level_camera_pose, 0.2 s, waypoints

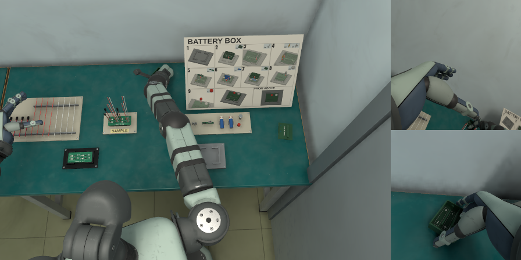R -143 1260 794, -34 90 26, 59 -1 81, 57, tips 13 -9 104, 13 86 105, 5 36 62, -8 34 56. L -454 892 454, 80 9 59, 58 13 -80, 81, tips 13 10 103, 18 -89 104, 3 -89 105, -11 -90 102. Base. Camera 1279, 0 92 40, 100 0 0
R464815448466590526559499581057t500500500i500500500m500500500r500500500 L386723364580509559558513420081t500500500i500500500m500500500r500500500 B500500500

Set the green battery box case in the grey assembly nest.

R464815449466590526559499581052t500504500i500496500r500500499 L386723364580509559558514420081
